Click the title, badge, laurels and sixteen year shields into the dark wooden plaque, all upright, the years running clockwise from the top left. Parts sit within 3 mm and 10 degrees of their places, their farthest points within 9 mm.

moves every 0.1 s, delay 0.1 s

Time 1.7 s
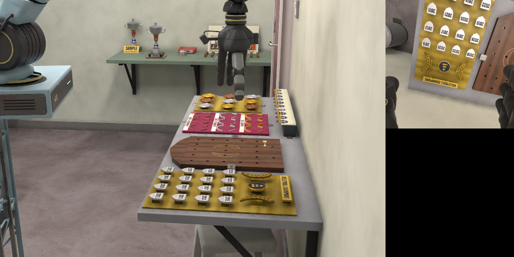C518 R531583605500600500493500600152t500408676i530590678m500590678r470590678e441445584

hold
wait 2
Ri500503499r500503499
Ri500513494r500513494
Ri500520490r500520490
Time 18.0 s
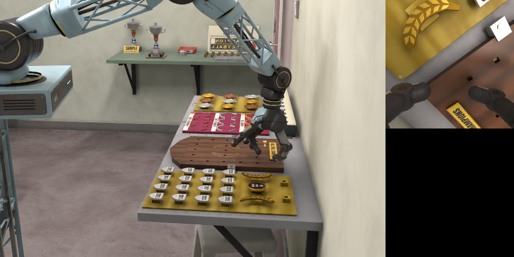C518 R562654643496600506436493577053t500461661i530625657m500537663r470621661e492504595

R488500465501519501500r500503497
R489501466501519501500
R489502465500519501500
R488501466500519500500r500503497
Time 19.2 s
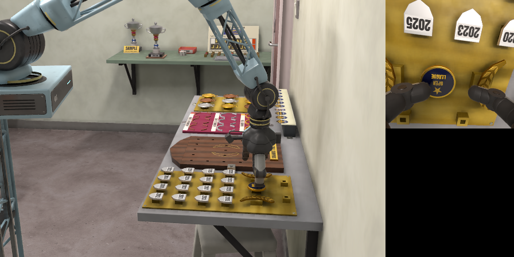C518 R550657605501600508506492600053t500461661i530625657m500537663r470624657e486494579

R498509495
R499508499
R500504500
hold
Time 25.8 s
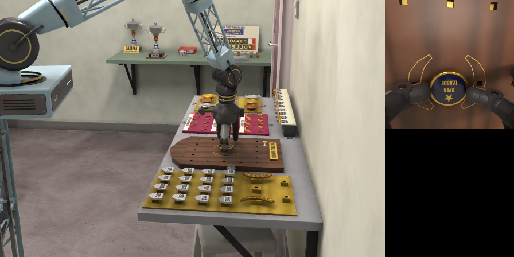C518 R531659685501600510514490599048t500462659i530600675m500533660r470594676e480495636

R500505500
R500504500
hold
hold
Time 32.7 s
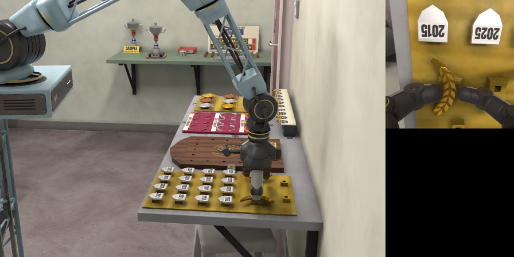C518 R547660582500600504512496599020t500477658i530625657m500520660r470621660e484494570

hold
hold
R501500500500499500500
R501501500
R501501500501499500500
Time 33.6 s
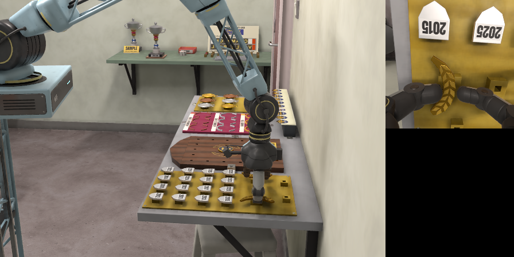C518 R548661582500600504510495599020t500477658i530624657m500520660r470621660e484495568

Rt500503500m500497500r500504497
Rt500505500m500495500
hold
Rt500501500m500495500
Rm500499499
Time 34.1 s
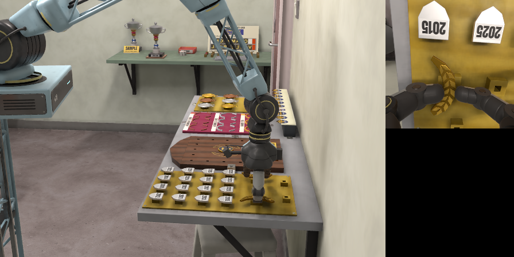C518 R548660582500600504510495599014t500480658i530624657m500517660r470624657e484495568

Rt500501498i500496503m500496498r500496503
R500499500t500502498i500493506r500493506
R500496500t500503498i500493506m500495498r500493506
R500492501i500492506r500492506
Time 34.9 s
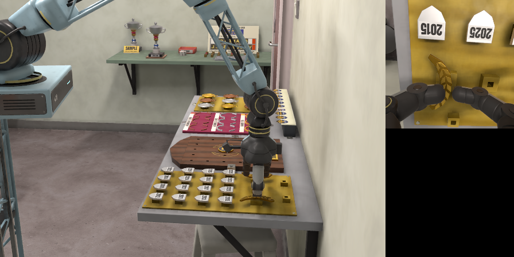C518 R547655586501600505510495599007t500482657i530611668m500513659r470611668e482490572

R495494539501501500500t500501501i500515488m500499501r500515488
R494495545t500504501m500497502
R494495550
R494496552501500500500t500504501m500496501
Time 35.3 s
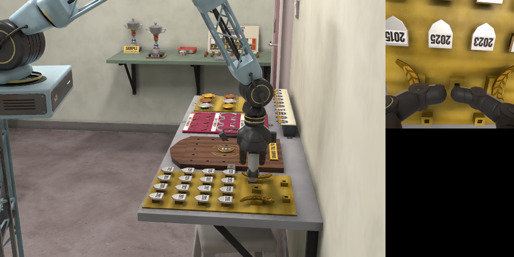C518 R545653600501600505511494599004t500484657i530619662m500511659r470619662e482488579

R496498534t500504500m500497500
R499499512t500504500
R501500499t500500499m500498499
R500500500500500500500t500501499i500497503m500496498r500497503
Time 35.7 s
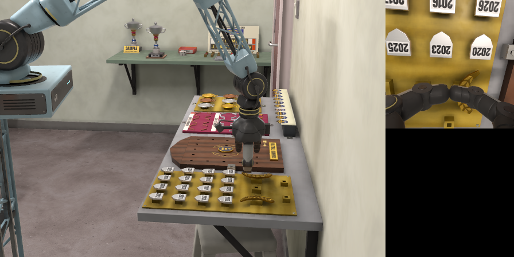C518 R544652614501600506511494599000t500488658i530625657m500508661r470625657e483486588

R500500498t500499499m500498498
R500499495t500495500i500499501m500505499r500499501
R501499488t500491500i500501499m500511500r500501499
R502499482t500491500i500502498m500512500r500502498
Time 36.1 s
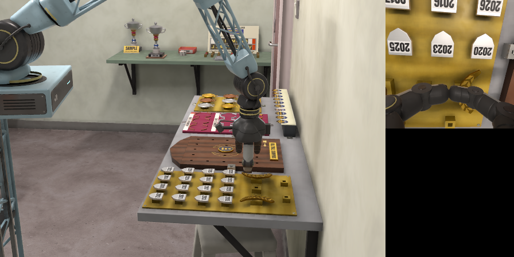C518 R544652613501600506511494599001t500486658i530623659m500510660r470623659e482486587

R503499475
R504499469
R505501461499500500500
R505504456
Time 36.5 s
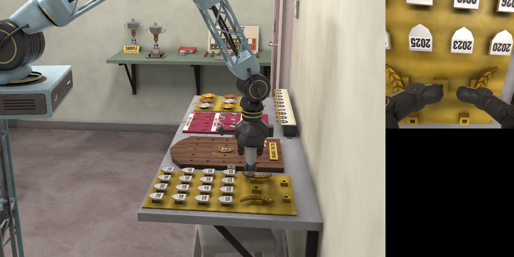C518 R545651602501600506511494599019t500478657i530624657m500520660r470624657e482487579

R505508458
R504511463499500500500
R503514474
R502516485499500500500
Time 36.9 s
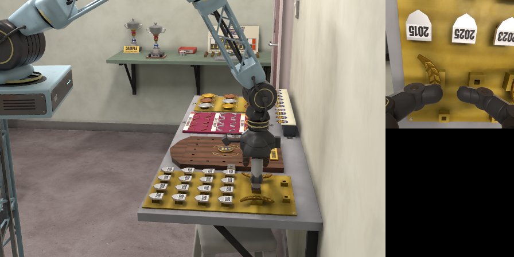C518 R548655585501600505510495599019t500478657i530624657m500520660r470624657e482492569

R501515493
R501511498
R500506500
hold
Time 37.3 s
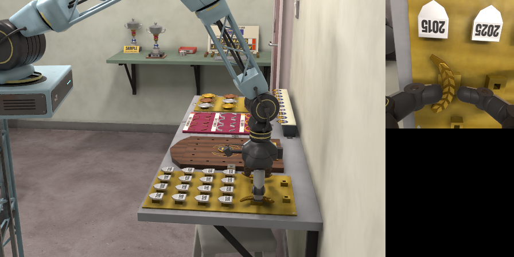C518 R548661582500600504510496599019t500478657i530624657m500520660r470624657e484496569

hold
hold
R499499501500499500500
R498499501500497500500t500503500m500499500
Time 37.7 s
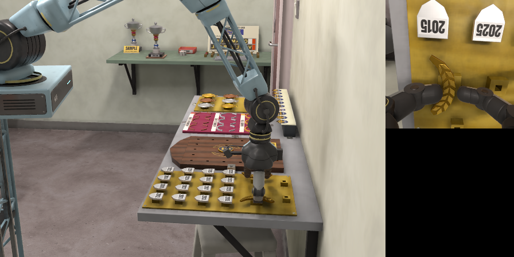C518 R548661582501600504510496599019t500478657i530624657m500520660r470624657e484495569

Rt500506500m500495500
hold
Rt500500501m500495500
Rt500499500m500499500
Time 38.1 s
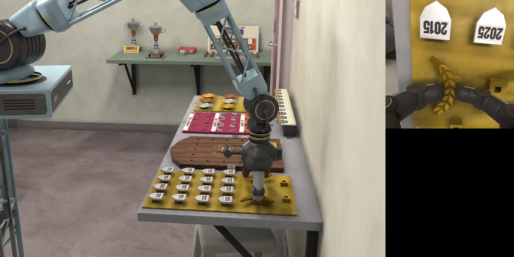C518 R548660582501600504508496600013t500481658i530624657m500517660r470624657e484495568

Rt500501499i500499501m500497499r500499501
Rt500503498i500493506m500496498r500493506
hold
R500499500t500504498i500492506m500496498r500492506
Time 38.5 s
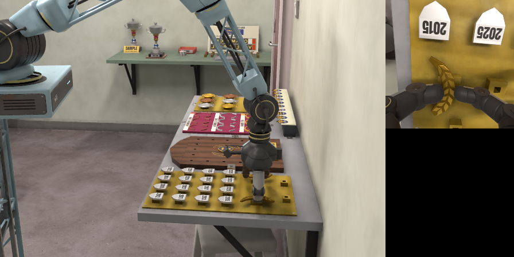C518 R548661582501600504508496600013t500480658i530621660m500516660r470621660e484495568

R500496500i500492506r500492506
R500493501i500492506r500492506
R500489503i500492505r500492505
R499486507i500492505r500493505
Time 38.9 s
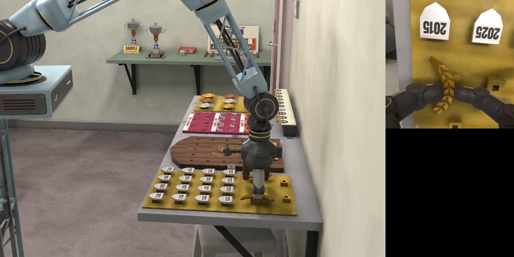C518 R548659583501600504508496600013t500480658i530612667m500516660r470612667e484494568

R498486516t500503499m500497499r500495503
R497489526i500494503r500495503
R496493536501501500500t500500501i500518486m500501502r500518487
R495494543t500503501i500520486m500498502
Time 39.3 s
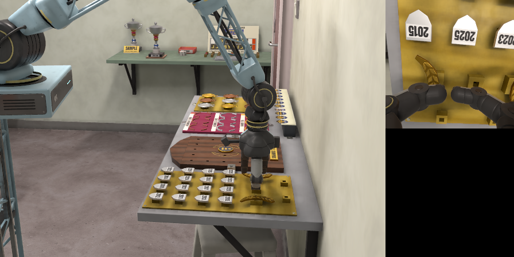C518 R547654591501600504508496600005t500484657i530604671m500512658r470605671e482490573

R494495548t500504501m500497502
R494496549501500500500t500505500m500495500
R496498531t500505500m500496500
R499499510t500504500
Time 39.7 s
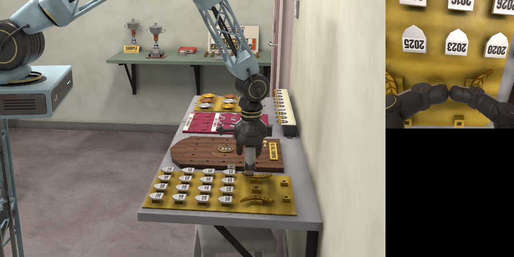C518 R544652611501600505509494599000t500487658i530625657m500509660r470624657e483487584

R500500499t500500499i500499501m500498499
R500500500500500500500t500501499i500497502m500496498r500497503
R500499498t500499499i500498502m500499498
R501499495t500494500i500499500m500506499r500499501
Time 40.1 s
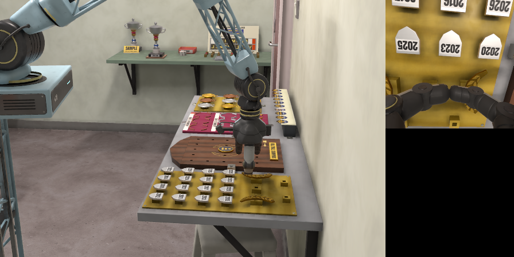C518 R544652611501600505509495599000t500488658i530623659m500508660r470623659e482487586

R501499489t500490501i500502498m500511500r500501498
R502499483t500491500m500511500r500503498
R503499476i500503497
R504500470i500503497
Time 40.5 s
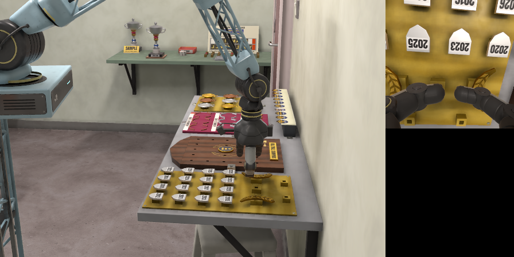C518 R545651604501600505509495599017t500479658i530620661m500519660r470624657e482487581

R504502465499500500500
R505504461i500503497
R505508463i500503497
R504512467i500503497
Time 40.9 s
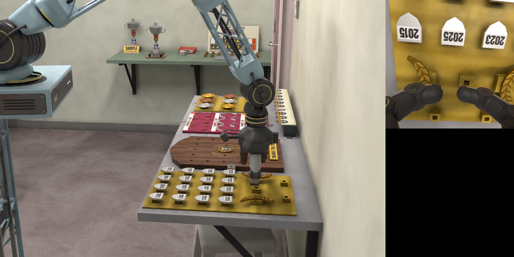C518 R547653589501600505509495600019t500478657i530619662m500520660r470625657e482489572

R502515478499499500500i500503497
R501516488i500503497
R501514497
R501509499500500500500
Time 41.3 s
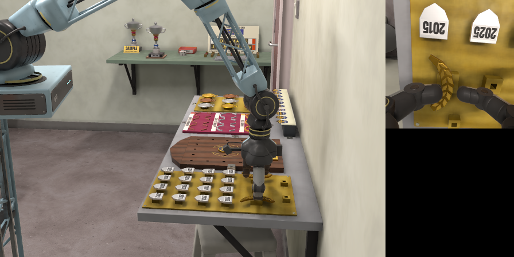C518 R548659583501600504508496600019t500478658i530616664m500520660r470625657e483494568

R499504500
R499502500i500506495
hold
hold
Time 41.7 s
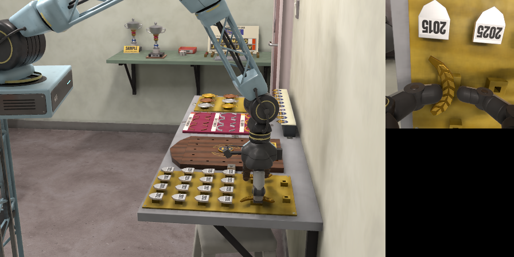C518 R548661583501600504508496600019t500478658i530616664m500520660r470625657e484496568

R500499500500498500500i500505496
R500499499500497500500t500502500i500507494m500499500
Rt500505500m500495500
R499500500500499500500
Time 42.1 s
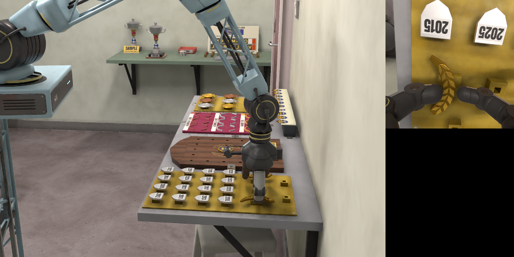C518 R548661582500600504505496600017t500479658i530623658m500519660r470625657e484496567

Rt500501500m500495500
Rt500499500m500499500
Rt500501498i500499501m500497498r500498502
Rt500503498i500494505m500496497r500493506
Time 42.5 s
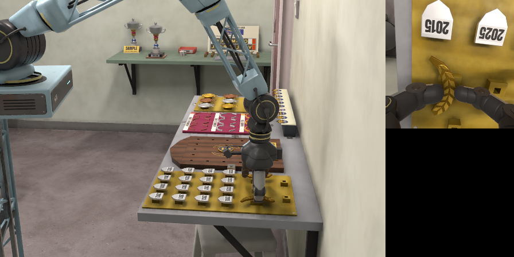C518 R548661582500600504505496600013t500480658i530625657m500516660r470625657e484495567

Ri500490508
Rt500504499m500495498r500492506
Ri500492506r500492506
Ri500492506r500492506
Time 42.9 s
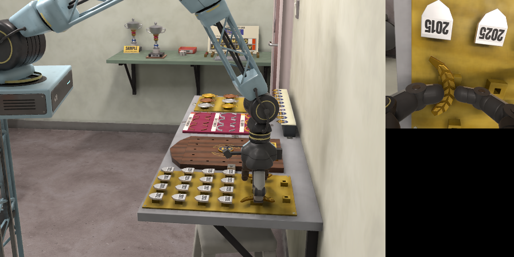C518 R548661582500600504505496600013t500480658i530615665m500516660r470615664e484496567

Ri500492505r500492505
R500500500i500492505r500492505
Ri500494504r500492505
R500499500i500493504r500492505
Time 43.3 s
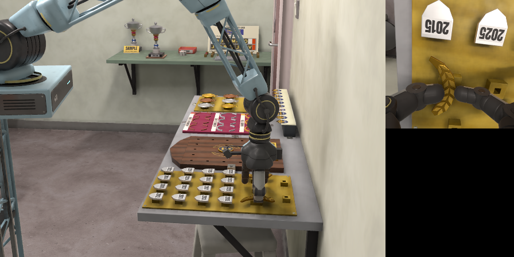C518 R548661582500600504505496600013t500480658i530606671m500516660r470607670e484495567

Ri500495503r500492504
Ri500498501
R500499500t500502498m500496498r500498501
Rt500502499i500502498m500497499r500505497
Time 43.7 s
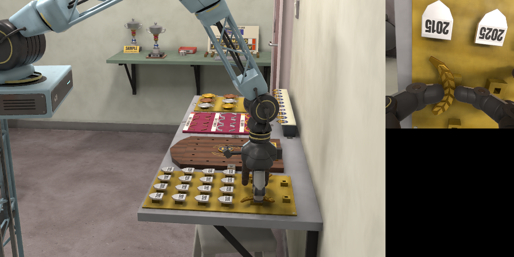C518 R548660582500600504505496600013t500480658i530602674m500516660r470598674e484495567

Ri500505497r500508496
Ri500506496r500508495
Ri500506496r500507496
hold
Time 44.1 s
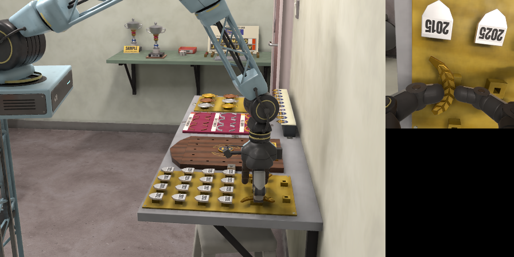C518 R548660582500600504505496600013t500480658i530607670m500516660r470607670e484495567

R500499500
R500498500500501500500
R500498500500502500500
R500498500500502500500
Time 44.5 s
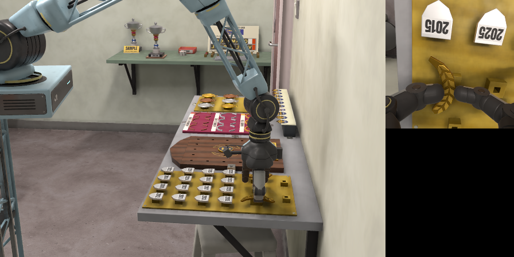C518 R548660582500600504506496600013t500480658i530609668m500516660r470609669e484495567

R499496500t500503498i500501499m500497498r500501499
R499493501
R499489504
R499487508
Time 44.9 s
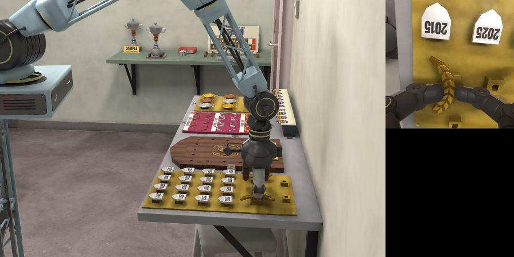C518 R548658583500600504507496600013t500480658i530610668m500516660r470610668e483493568

R499487517500501500500
R497490527t500501500
R496494537501501500500t500500501i500515489m500500501r500515489
R495495542t500503501m500497501
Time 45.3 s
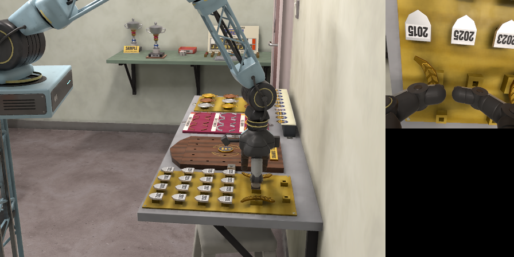C518 R546653593501600505508495600008t500482657i530612666m500513659r470613666e482489574

R494495547501501500500t500504500
R494496552501501500500t500505500m500496500
R493497554501501500500t500505500m500496500
R494497548501501500500m500496500
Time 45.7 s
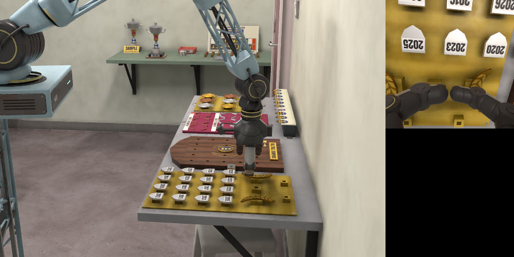C518 R543652614501600506510494599000t500487658i530624657m500510660r470624657e483487587

R497498527t500504500
Rt500500499m500499500
Rt500501499i500496504m500497498r500495504
R500500499t500501499i500494505m500496498r500493506
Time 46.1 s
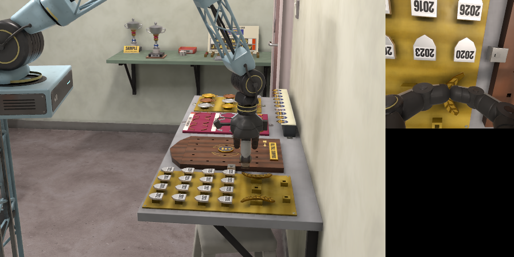C518 R543651621501600506510494599000t500488658i530624657m500509660r470624658e483486592

Rt500502499i500493506r500493506
R500500499i500494505m500497499r500494505
R500500496t500499499i500499501m500501499r500498501
R501499494t500493500i500504497m500508500r500504496
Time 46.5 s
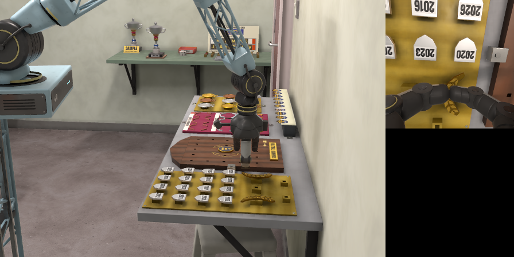C518 R543651621501600506510493599000t500488658i530617663m500508660r470616664e483486591

R501499489t500490501i500507494m500512500r500508493
R502499483t500491501r500508494
R503499475499500500500t500494500
R504500469
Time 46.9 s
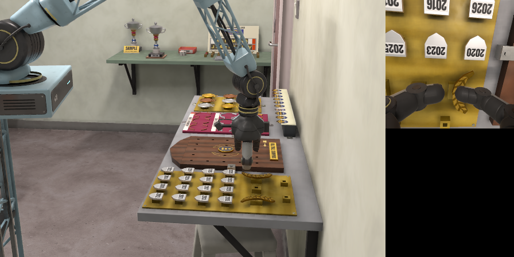C518 R543651616501600506510494599016t500479658i530623658m500519660r470625657e482486588

R505501463i500501499
R505502457500499500500
R505504455499499500500
R505507457
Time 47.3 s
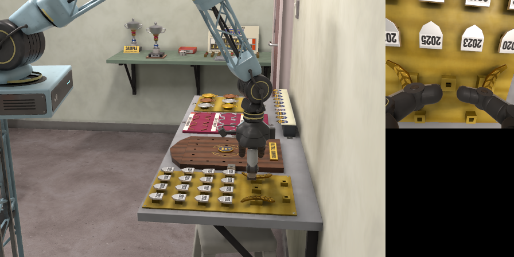C518 R546652597501600505509495599019t500478657i530625657m500520660r470625657e482488576

R504510463
R504512469499500500500
R502515480
R501516490
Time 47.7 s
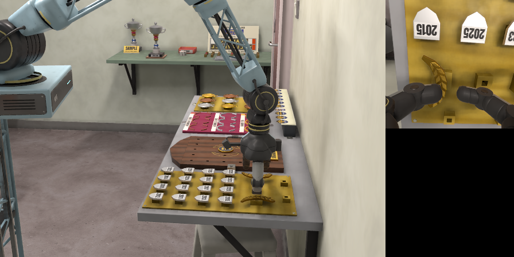C518 R548656584501600504509496599019t500477658i530625657m500520660r470625657e482491569

R501513496
R500508498
hold
hold
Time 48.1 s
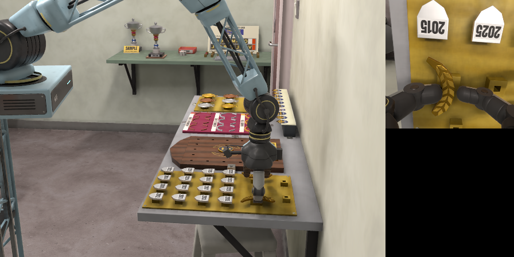C518 R548661583501600504509496599019t500477658i530625657m500520660r470625657e484496568

hold
hold
R500501500500499500500
Rt500502500m500498500
R499501500t500505500m500495500
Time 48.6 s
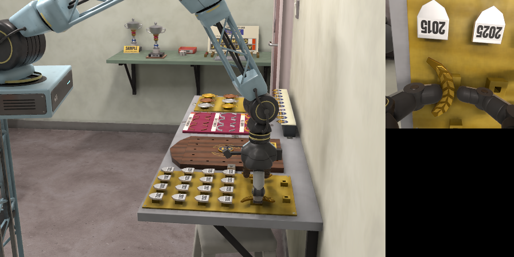C518 R548661583501600504509496600019t500478658i530625657m500520660r470625657e484496568

hold
Rt500499500m500495500
Rt500500499m500499499
Rt500502498i500496504m500496497r500497502
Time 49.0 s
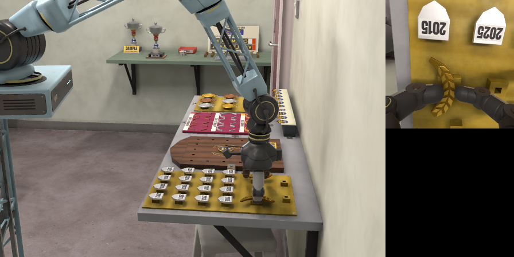C518 R548661583501600504509496600014t500479658i530625657m500516660r470625657e484496568

Ri500493506r500493506
Rt500504499i500493506m500496498r500492506
Ri500492506r500492506
R500499500i500492506r500492506
